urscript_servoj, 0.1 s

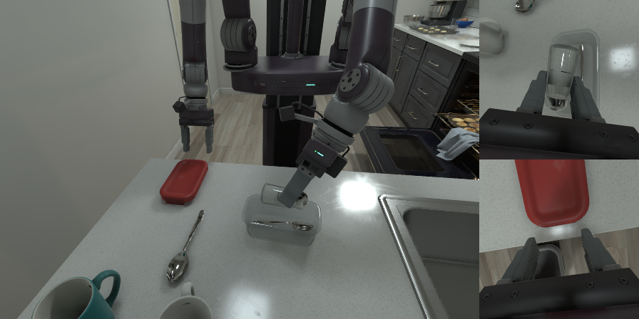R joints 20 5 59 105 -39 -10 -160, 378 -275 50, 34 0 -94, 0 -100 0, 64. L joints -9 56 3 71 44 37 47, 627 7 120, 25 -46 -85, -89 23 -39, 37. Torso joints 810. Camera 978 -11 450, -80 -18 -58, -18 98 -5
servoj([0.3419, 0.0817, 1.0316, 1.8396, -0.6829, -0.1794, -2.7909]) # right
rq_move(81) # right
servoj([-0.1534, 0.9826, 0.0597, 1.2402, 0.7659, 0.6427, 0.8122]) # left
rq_move(155) # left
set_torso([0.810])

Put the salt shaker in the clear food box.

servoj([0.3421, 0.0827, 1.0306, 1.8402, -0.6839, -0.1798, -2.7903]) # right
servoj([-0.1712, 1.0721, -0.0084, 1.1492, 0.6488, 0.7795, 1.2195]) # left
rq_move(196) # left
